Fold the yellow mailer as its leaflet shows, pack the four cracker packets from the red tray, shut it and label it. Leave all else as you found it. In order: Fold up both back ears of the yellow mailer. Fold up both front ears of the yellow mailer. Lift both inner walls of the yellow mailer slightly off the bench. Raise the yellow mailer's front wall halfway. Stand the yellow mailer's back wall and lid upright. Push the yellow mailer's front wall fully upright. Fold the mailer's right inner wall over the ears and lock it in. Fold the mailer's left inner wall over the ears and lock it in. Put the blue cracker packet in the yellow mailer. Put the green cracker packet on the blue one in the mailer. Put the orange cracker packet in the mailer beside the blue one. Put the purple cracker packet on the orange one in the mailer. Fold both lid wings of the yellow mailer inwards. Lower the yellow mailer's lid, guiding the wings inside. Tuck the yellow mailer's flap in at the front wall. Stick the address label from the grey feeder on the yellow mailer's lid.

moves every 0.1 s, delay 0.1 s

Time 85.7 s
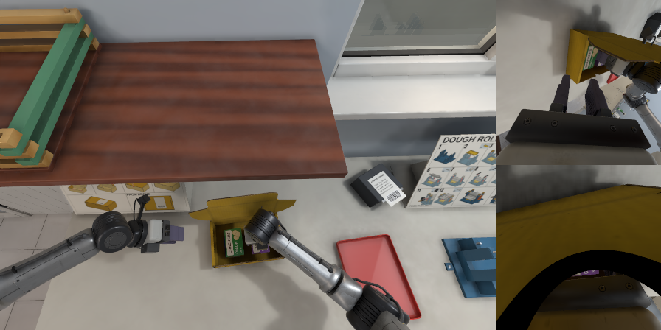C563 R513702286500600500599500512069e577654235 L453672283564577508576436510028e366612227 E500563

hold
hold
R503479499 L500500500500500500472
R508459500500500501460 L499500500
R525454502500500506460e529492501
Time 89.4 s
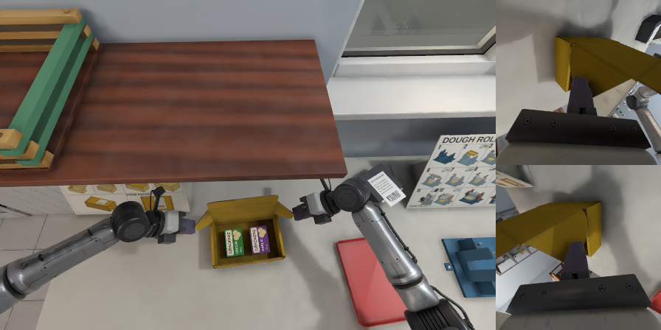C563 R539671297436577492576564510000e606646230 L464671288564577508576436510000e372618234 E500563

R483503486 L521503491
R482503488 L521503494
R483502492 L518501496
R487499496 L514499498
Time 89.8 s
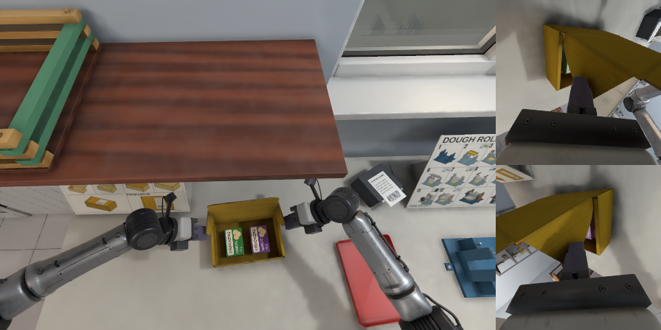C563 R532673291436577492576564510000e603649226 L473673284564577508576436510000e376623235 E500563

R502499500 L498499499
R518499502 L482499498
R527500503 L472500497
R528499507500501500500 L471499500500499500500
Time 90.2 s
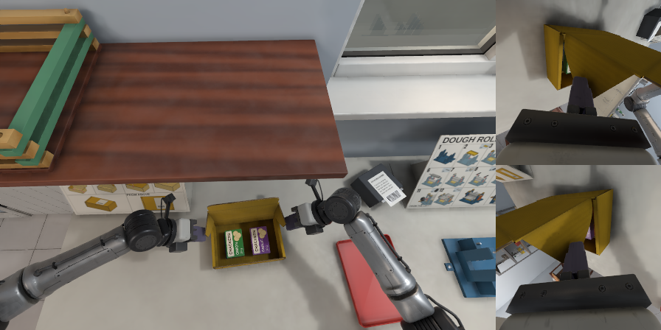C563 R535672291436577492576564510000e604649225 L470672283564577508576436510000e375622234 E500563

R517495519500505500500 L479495514500495500500
R503490530500509500500 L490491528500492500500
R490491532500507500500 L502491533500494500500
R484495525 L509495529
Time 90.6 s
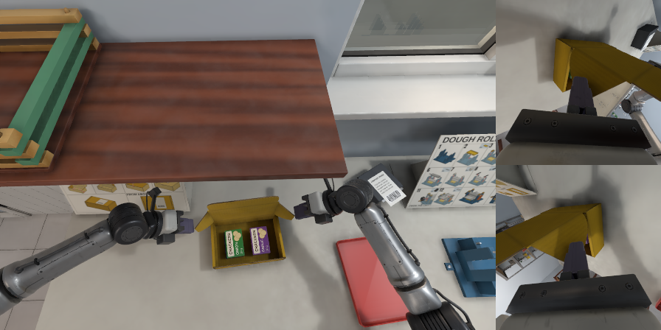C563 R540669300436577497577564504000e606647228 L462669291563577513575436515000e371618233 E500563

R488498513 L509498516
hold
hold
R500501499
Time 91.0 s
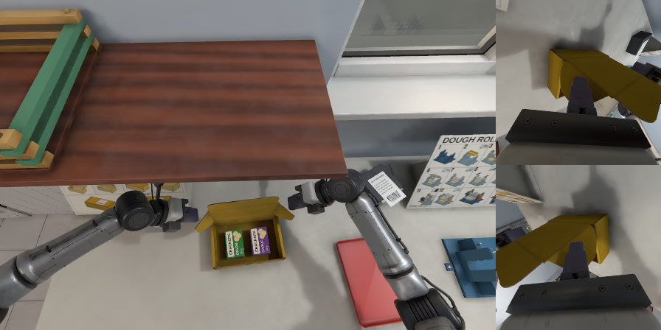C563 R536669305436577497577564503000e601647235 L465669297563577514575436516000e375620238 E500563

R499500500 L501500500
R493500496 L509500498
R486501492 L517501496
R485501493 L518501498
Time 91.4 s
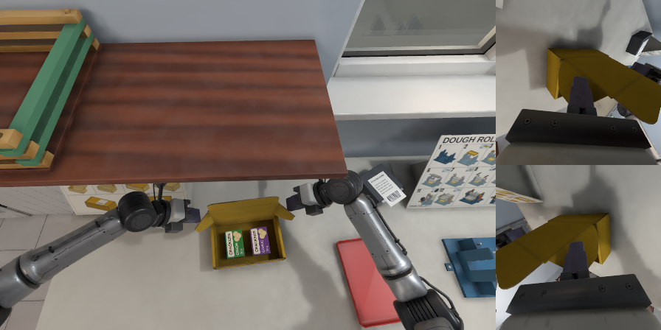C563 R534669304436577498577564503000e601647234 L468669296563577514575436516000e376621238 E500563

R486499496 L515500501
R487500499 L513499502
R489500499 L511500502
R492500499 L508500501
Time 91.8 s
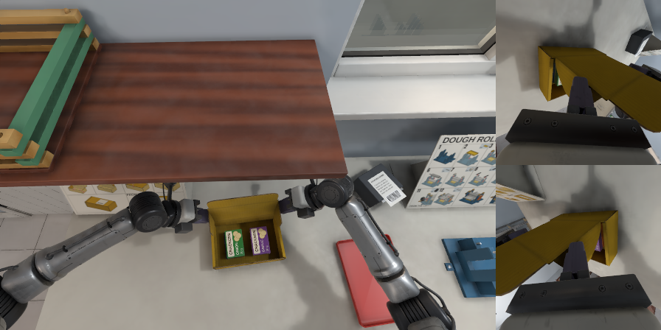C563 R528669303436577498577564503000e598649234 L474669296563577514575436516000e380624240 E500563

R493500499 L507500501
R493502497 L507502498
R494503493 L507503495
R495505488 L508505489
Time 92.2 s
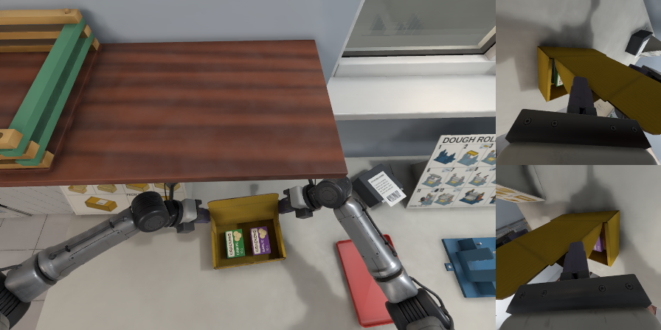C563 R528669302437577498577563503000e597649234 L474669296562577514575436516000e381625241 E500563

R496506483 L508506484
R496508479 L509508481
R495510478 L510510480
R496514476e499506479 L510513478e502506492
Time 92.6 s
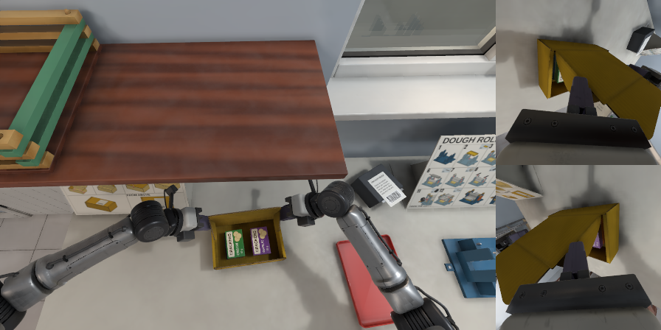C563 R529670297436577499577564503000e600649229 L475670290562577515575436516000e379626237 E500563

R496518473 L510517475
R496523473 L510522475
R495525476 L510525478
R494525480 L509525482
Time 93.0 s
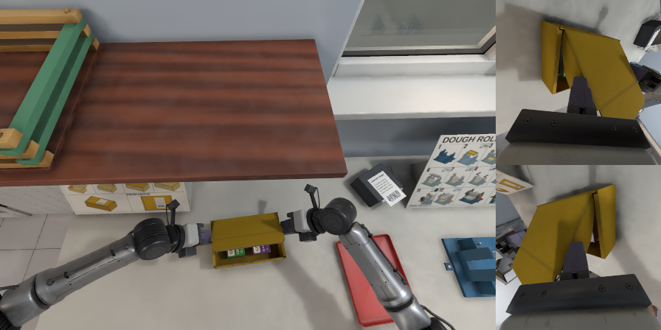C563 R530676287436577499577564503000e602650220 L476676280562577514575436516000e379627232 E500563

R494525484 L509524486
R494524487 L508523489
R493521490 L508520493
R493517493 L507516496
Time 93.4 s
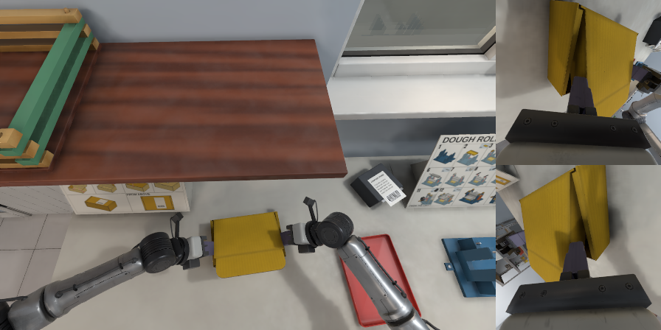C563 R531686282437577499577563503000e602651213 L477686275562577514576437516000e380630227 E500563

R493512495 L507512497
R493507496 L506507499
hold
R495502498 L505501500
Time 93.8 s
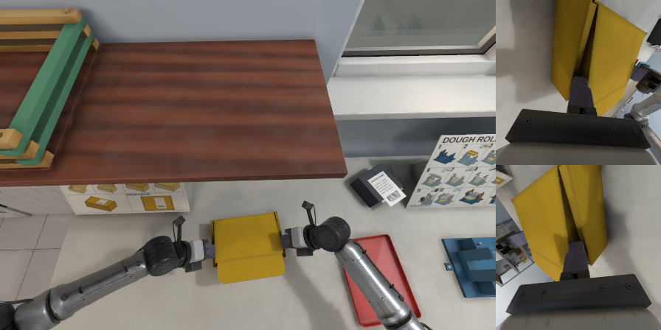C563 R530690280437577499577563503000e602651211 L477690274562577514575436516000e381632226 E500563

hold
R496501499 L503500500
R501500500 L495498499
R507499501 L486496500500502499500
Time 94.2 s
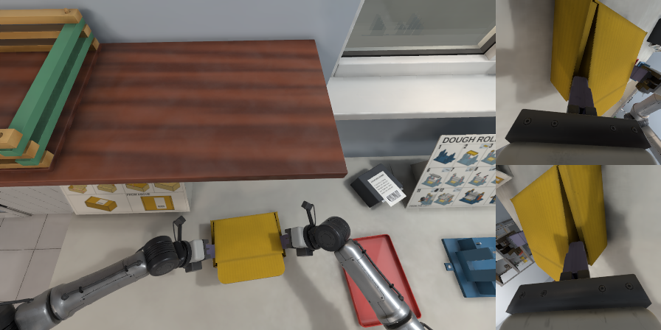C563 R530690280436577498577564503000e602651211 L477690274562577514575436516000e381632226 E500563

R512495501502498503500 L481491506503512502500
R516489498504497505500 L480486515507522505500
R518477490507495507500 L482483527509528506500
R518466482511493510500 L486483535509531507500
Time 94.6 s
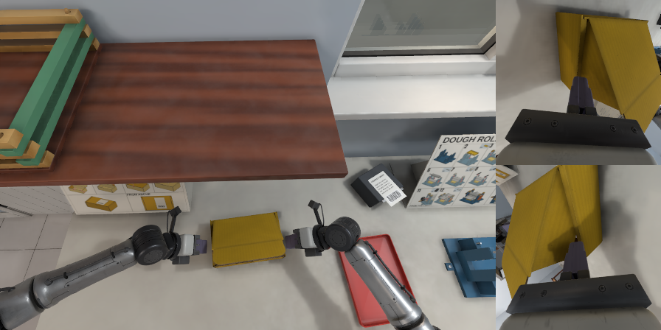C563 R536686280432574499573568508000e606649210 L470685278561579505579439494000e376625231 E500563

R511461479515493510500 L493489538510531508500
R503460480517495509500e516487470 L501495537511531507500
R496461481519496508500e509490469 L510499538511531507500
R490463483521498508500 L518500538511530508500
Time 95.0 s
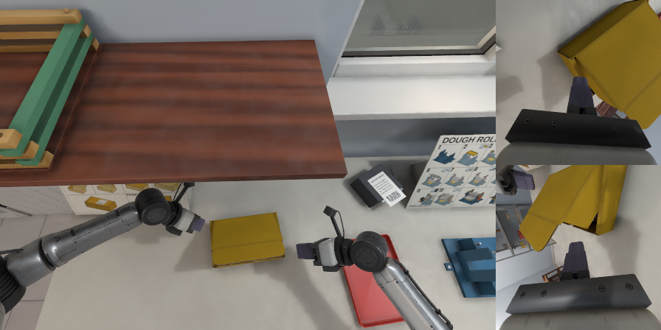C563 R539669271423563508562572531000e616643198 L468681294551586491572452449000e380620248 E500563

R488468489520499506500 L525500534512530508500
R485473493517499505500 L529501527512530508500
R480478497514499504500 L535507519511527507500
R475482498513500503500 L543514512510525506500
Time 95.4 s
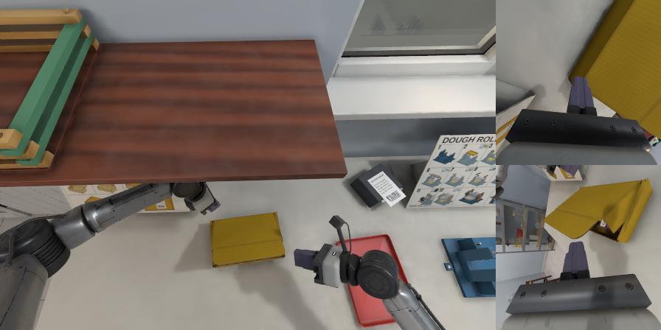C563 R533656266417552523555566552000e616641188 L479682308535593487545471416000e396620265 E500563

R471485499512500502500 L553522507509524506500e556507527
R471489499511500501500 L556526505508522506500e561507523
R481494500507500501500 L537518503506514504500
hold
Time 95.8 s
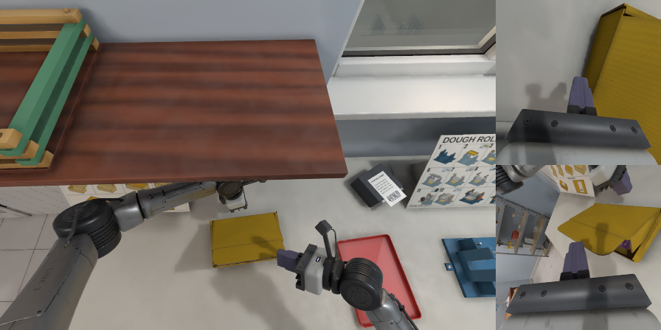C563 R521650266416545531554557562000e607646187 L501691311523597489515485402000e420623277 E500563

hold
hold
R498509499502501500500 L508508495500500500500
R496517498503502500500 L514516488500501500500
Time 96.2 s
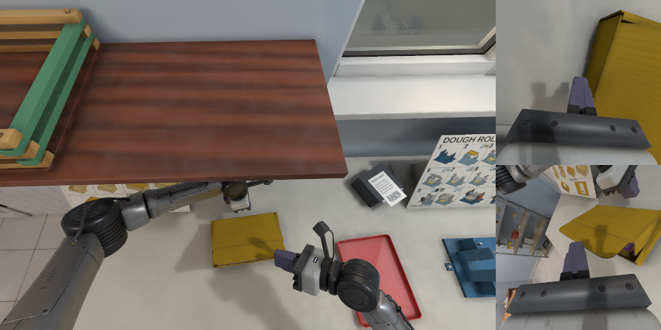C563 R521650266416544532553556563000e606647186 L502692311522597490514486402000e423623277 E500563

R497516500 L511514485
R498509504 L504507488500501500500
R499506506501500500500
R500508502502500500500e498500497
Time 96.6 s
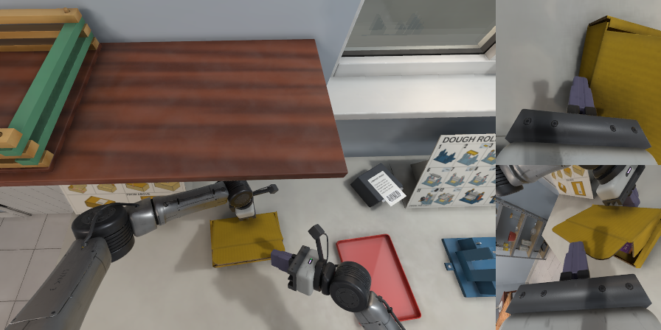C563 R519656267416543534554555563000e605647184 L506696306522597489512486402000e426627276 E500563

R501513495506500501500e501496488 L500500499
R501519491510500501500
R501524489512500501500
R500526490513500502500
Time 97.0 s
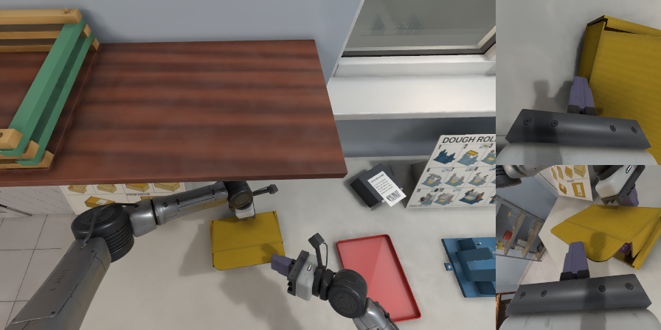C563 R520662264416538538553549569000e606645181 L506696306522597490512487402000e426627276 E500563

R500526493513501502500
R500524497511501501500
R500520503508501500500
R499515509505501500500
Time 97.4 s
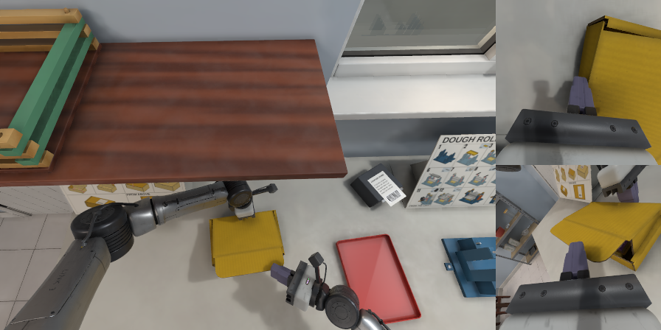C563 R520671260415529543552539576000e613641180 L505696307522597490512487402000e426626276 E500563

R498510512
R498509513
R497513513499501499500
R498518510495500499500
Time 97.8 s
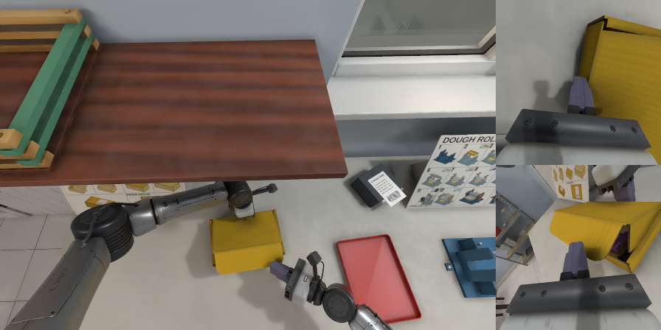C563 R520676263415528544552537577000e614642184 L505696307522597490513487402000e426626276 E500563

R499520508492500499500
R499519507491501499500
R499514505487501498500
R500509502482500497500
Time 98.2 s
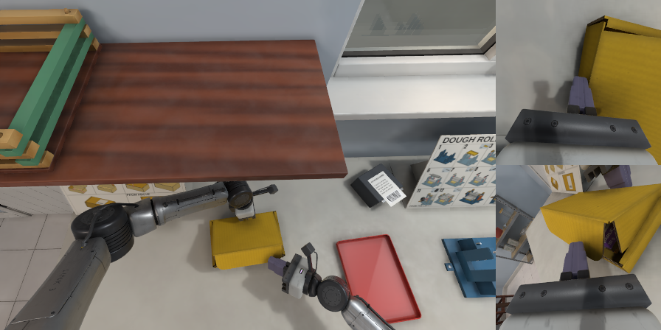C563 R520684266415535540553545572000e611645188 L506696306522597490512487402000e426627276 E500563

R500505502479500497500
R499503504479500497500e489507506
R499502506480500497500e489508510
R499502506480500498500
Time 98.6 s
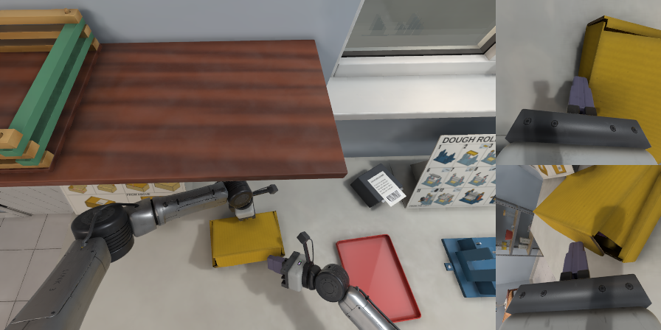C563 R520686266417549527555562556000e608647190 L506697306522597490512487402000e426627276 E500563

R499502505481501498500
R499502503483501497500
R500505501486500498500
R500508499489500499500
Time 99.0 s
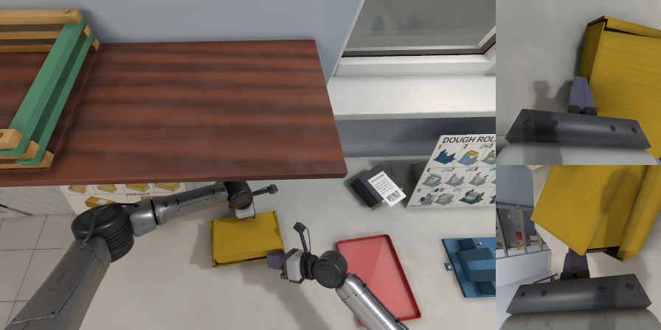C563 R519687267419557514558573537000e605649195 L506696306522597490512487402000e426627276 E500563

R500509498491500499500
R500508498493500499500
R500505499496500499500
hold
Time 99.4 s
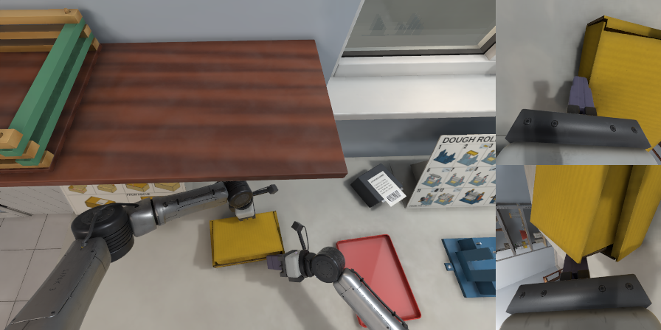C563 R520690266420559506558576529000e605650198 L506696306522597489512487402000e426627276 E500563

hold
hold
R500499498501501500500 L499490502
R501497494503501501500 L496478505499500499540
R502496492504500501500 L488465500500500499540
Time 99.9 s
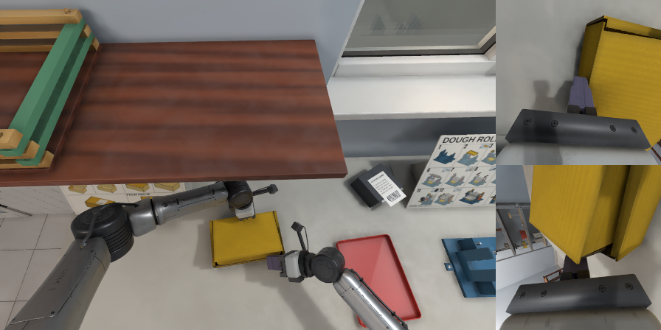C563 R520690265420560507559576528000e604650197 L505695306522597489512486402000e426626276 E500563

R503495493504500500500 L478461492501500499540
R504494494503500500500 L476470486503500496540
R506494495503500500500 L479483482505499493540
R510494496504501497500 L482490479506499491540
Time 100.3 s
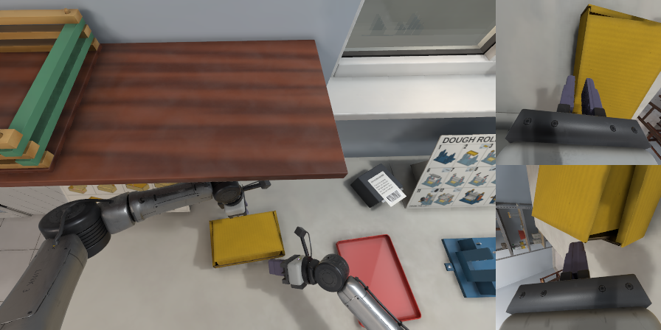C563 R521688263419558510558575533000e607648193 L498680304525596492512488401020e413621275 E500563

R514493497505503494500 L483492478506500490540
R521492498505504493500 L485493476506500490540
R528491499505503492500 L487495473506499491533
R535490500505503492500e519484488 L490497469506499490500
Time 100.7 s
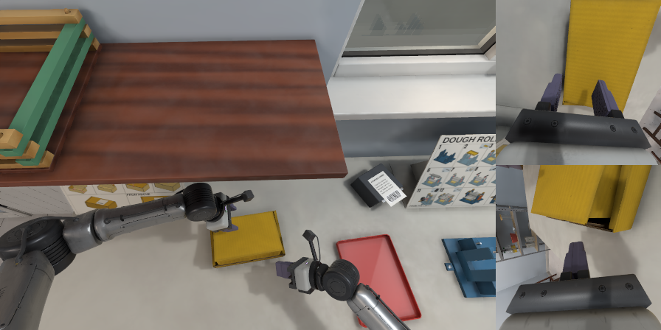C563 R527685261424563517564568535000e612644189 L491676294539592501511496401056e397621266 E500563

R535491501504504492500 L492497470506500491500
R521495500503502495500 L494498481504500495500
R507498501
L500500501
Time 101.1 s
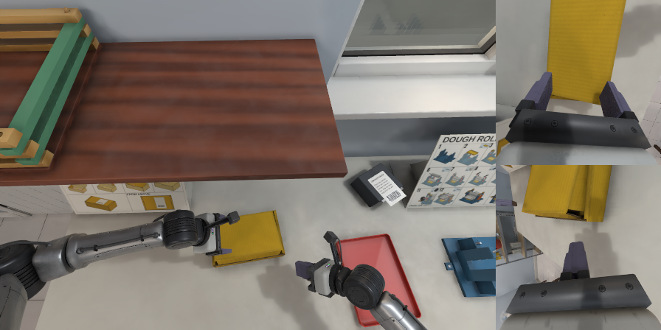C563 R540681261432570524573558536000e619638185 L487675283549587509512503401080e387622255 E500563

Le500497503
hold
hold
hold
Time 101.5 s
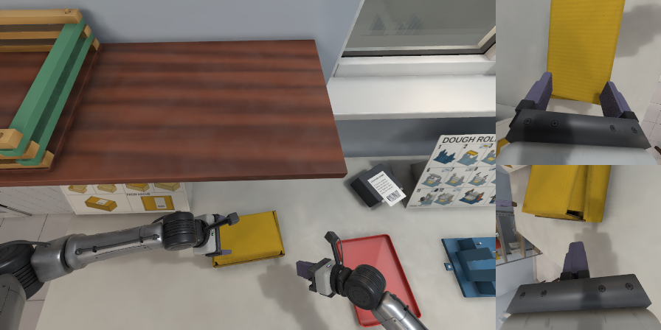C563 R540681261432569524573558537000e619638185 L487675282549587509512503401080e387621255 E500563

hold
L499514501500498500500
L499527502500496500500
L500528500
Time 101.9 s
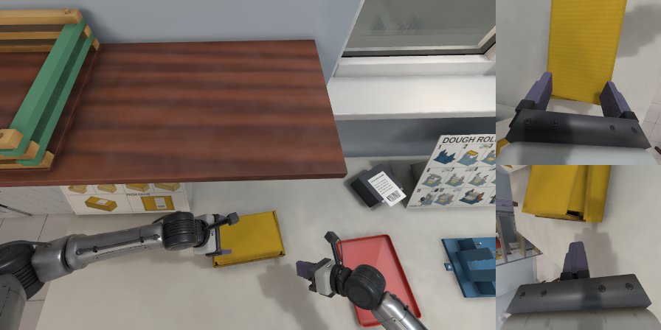C563 R540681262432569524573558537000e619638185 L487677283549587510514503401080e387622254 E500563

L500524500
L500521502
L500517502
L500513500
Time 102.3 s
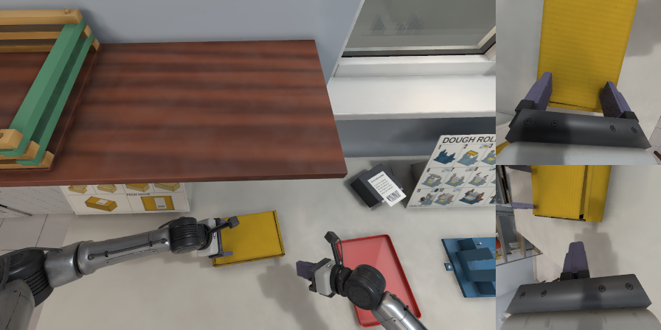C563 R540681261432569524573558537000e619638185 L487688283549587510516503401080e390626252 E500563

L500510499
L500508499
hold
hold
R519498506510494493540
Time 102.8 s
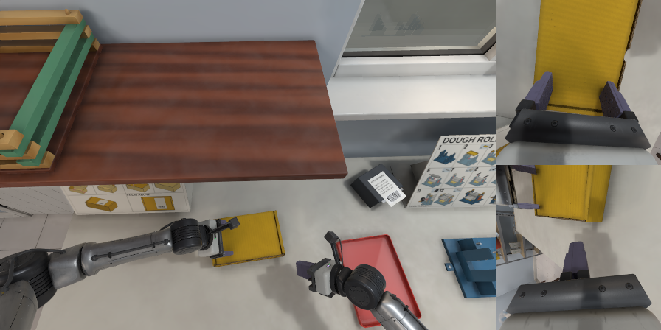C563 R540681262432569524573558537000e619638185 L487691283549586511516503401080e390627252 E500563

R537496513520487485500
R546495517524485482500
R546496517525485482500
R546498517524485483500
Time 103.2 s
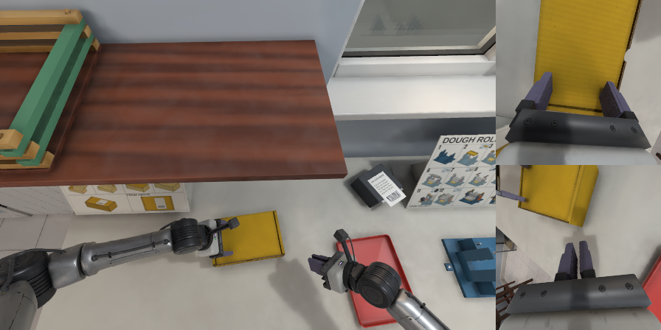C563 R553680266441574532573533559013e629630188 L487691283549587511516503401080e390627252 E500563

R547498517524485483500
R549498518524485482500
R550499518524485482500
R551499518524485482500
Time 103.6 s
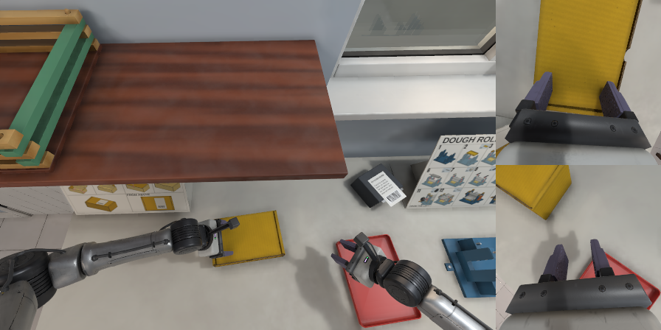C563 R574679274451573547560489579040e642614192 L487691283549587511516503401080e390627252 E500563

R553499518524485482500
R558501519524485483500
R564502519524485483500
R567503520524485482500
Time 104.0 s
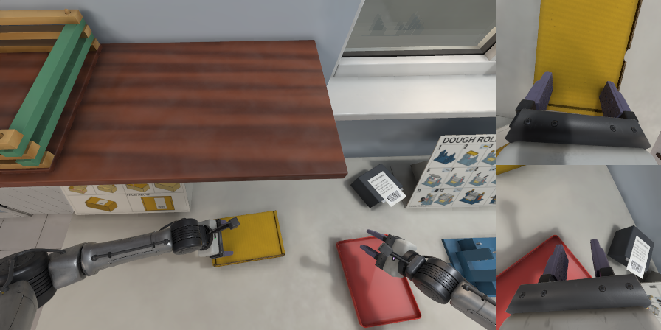C563 R597679283457565562532447578040e650599198 L487691283549587511516503401080e390627252 E500563

R566504520524485482500
R559505521524485483500
R548506522523486484500
R532508523518489487500
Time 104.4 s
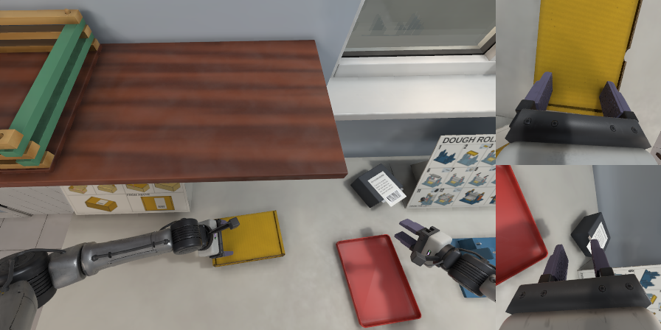C563 R626681292456551574497417556040e652595204 L487691283549587511516503401080e390627252 E500563

R519510525513493491500
R510513530507497495500
R505514531
R502508521
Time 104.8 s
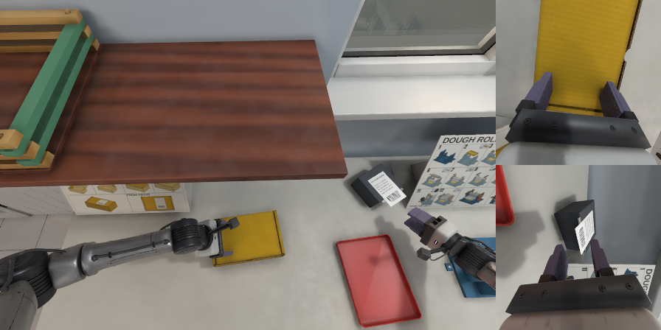C563 R636685303454542578478409536040e647607211 L487691283549587511516503401080e390627252 E500563

hold
hold
hold
hold
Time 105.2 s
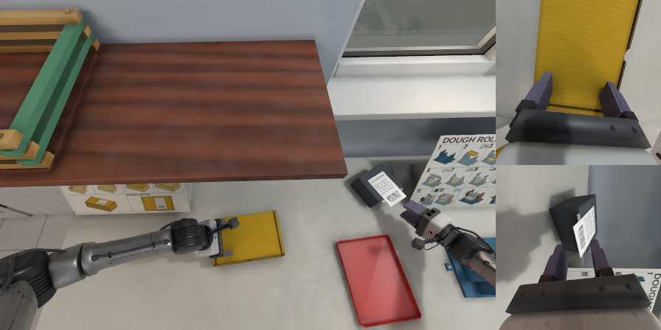C563 R636687308454542578478409536040e645611215 L487691283549587511516503401080e390627252 E500563

hold
R497503509
R494505518
R492505519
R493503515
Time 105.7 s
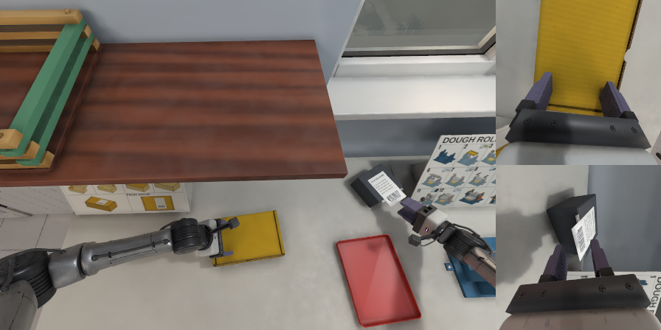C563 R635688312454542578478409536040e643613218 L487691283549587511516503401080e390627252 E500563

R494502512
R495501509
R497500505
hold
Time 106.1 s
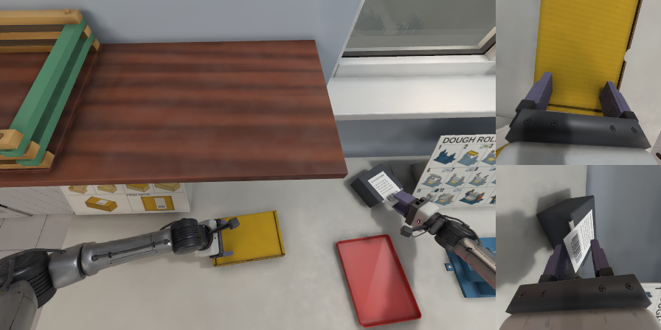C563 R632689318454542578479409536040e641616222 L487691283549587511516503401080e390627252 E500563

hold
R501500499500499500460
hold
R501500500500500500500
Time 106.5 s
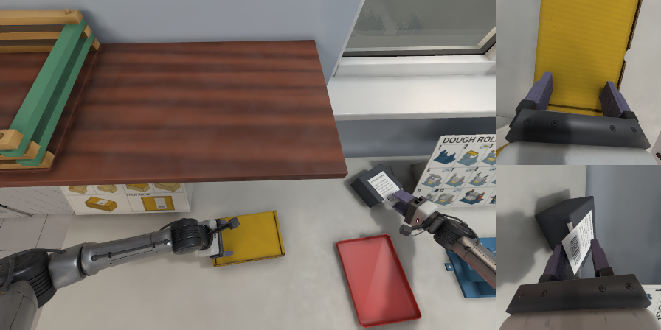C563 R631689318454542578478409536040e641616222 L487691283549587511516503401080e390627252 E500563

hold
hold
hold
hold
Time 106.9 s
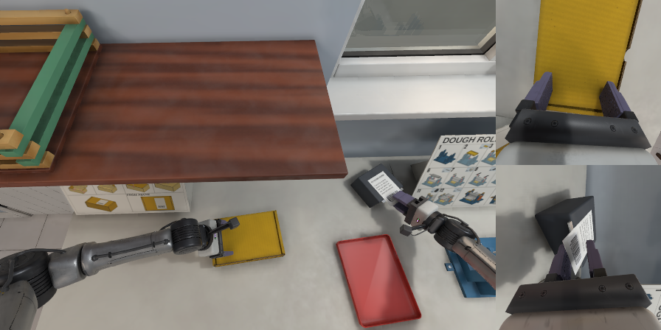C563 R632689318454542578478409536023e641616222 L487691283549587511516503401080e390627252 E500563

hold
R500500499
hold
hold
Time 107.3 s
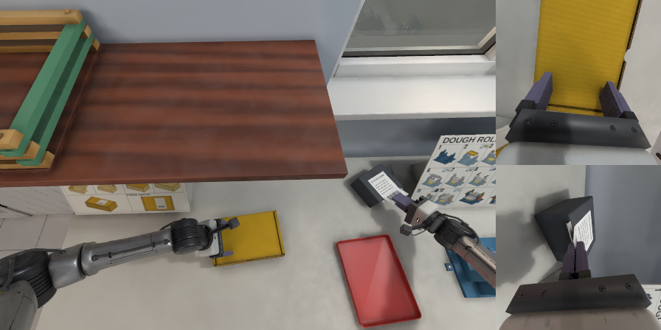C563 R632689319454542578479409536000e641616222 L487691283549587511516503401080e390627252 E500563

hold
hold
hold
Re497507495
Re495510492
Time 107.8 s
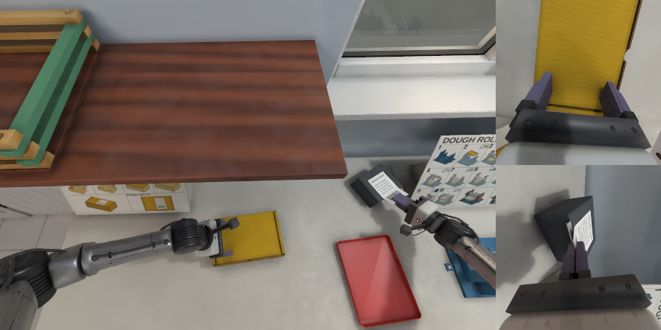C563 R632689319454542578479409536000e641616222 L487691283549587511516503401080e390627252 E500563

R500500499e495509492
R500493499e500501492
R500484500
R502475500 L500508499
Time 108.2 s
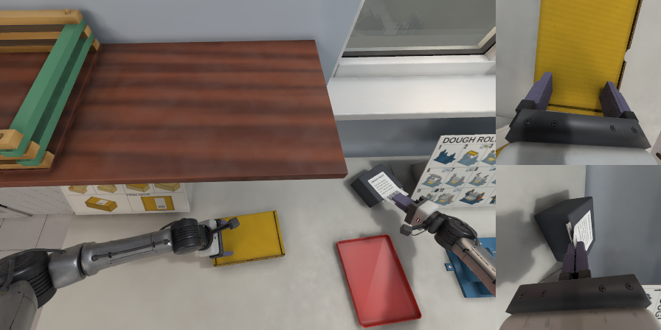C563 R631688318454542578479409536000e639619219 L487691283549587511516503401080e391627252 E500563

R504470496
R510467483502500502500
R515467474504501503500
R506478473504502502500
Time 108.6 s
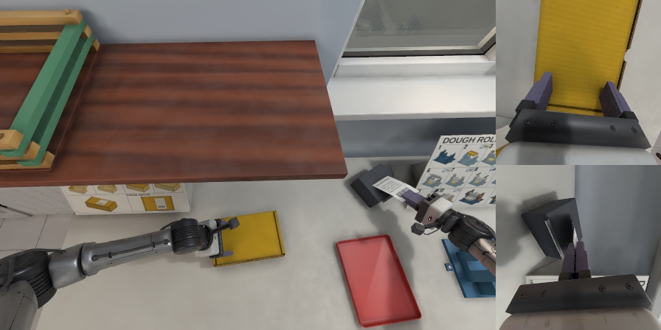C563 R633676316454541579479409535000e646609213 L487691283549587511516503401080e390628251 E500563

R492490477503503501500
R477498480501505501500
R465500482501505500500
R453499483501505500500
